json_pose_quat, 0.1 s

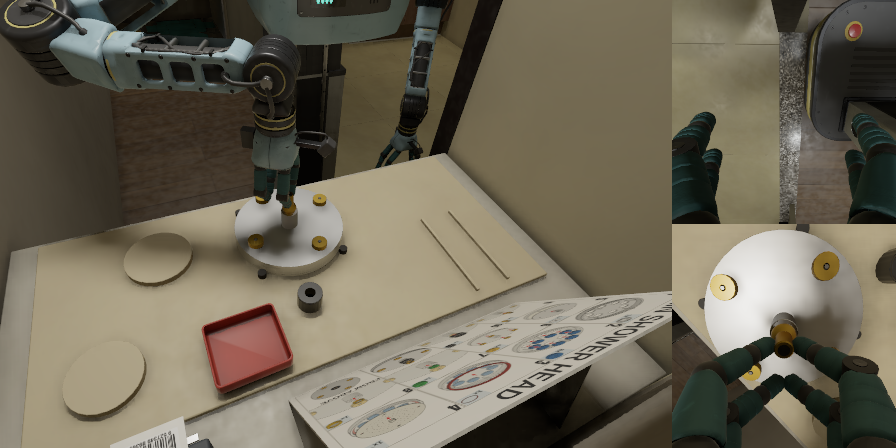R 350 -218 910, 0 0 -100, 84 -54 0, 12, tips 19 -14 131, 19 14 131, -19 7 129, -19 -7 129. L 0 310 578, 0 0 -100, 0 -100 0, 112, tips 19 66 131, 19 -66 131, -19 -66 131, -19 66 131. Base. Camera 818 -359 1358, -60 33 -73, 41 91 8
{"right": {"position": [0.350, -0.218, 0.910], "rotation": [0.000, -0.878, -0.479, -0.002], "gripper": 0.012, "thumb": [0.019, -0.014, 0.131], "index": [0.019, 0.014, 0.131], "middle": [-0.019, 0.007, 0.129], "ring": [-0.019, -0.007, 0.129]}, "left": {"position": [0.000, 0.310, 0.578], "rotation": [0.000, -1.000, 0.000, 0.001], "gripper": 0.112, "thumb": [0.019, 0.066, 0.131], "index": [0.019, -0.066, 0.131], "middle": [-0.019, -0.066, 0.131], "ring": [-0.019, 0.066, 0.131]}, "base": [0.000, 0.000, 0.000]}

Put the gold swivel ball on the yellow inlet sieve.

{"right": {"position": [0.350, -0.217, 0.909], "gripper": 0.019, "thumb": [0.019, -0.018, 0.131], "index": [0.019, 0.018, 0.131], "middle": [-0.019, 0.011, 0.129], "ring": [-0.019, -0.011, 0.129]}}
